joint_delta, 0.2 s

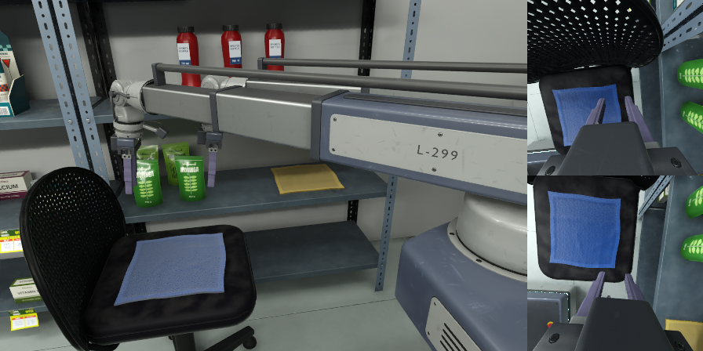R joints -50 235 238 5 -83 -39, 614 533 652, 0 15 -99, 100 -3 0, 36. L joints 43 186 193 -6 -84 45, 619 740 652, 0 14 -99, 100 -3 0, 36. Torso joints 399. Camera -247 513 1028, 91 -13 -40, -15 -99 -3

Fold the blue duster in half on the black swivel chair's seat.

L501500500500500499500 T472
